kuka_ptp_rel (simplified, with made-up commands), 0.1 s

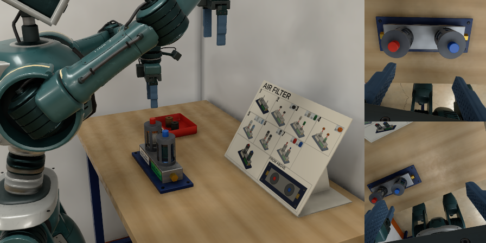R joints 123 5 -86 54 -66 114 -125, 479 -27 477, 0 0 -100, 0 -100 0, 110. L joints 96 52 -80 127 -78 100 -105, 343 178 253, 0 0 -100, -3 -100 0, 80. Torso joints 458. Base. Camera 156 -1096 674, 20 91 -36, 98 -22 -1

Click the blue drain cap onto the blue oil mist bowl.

END
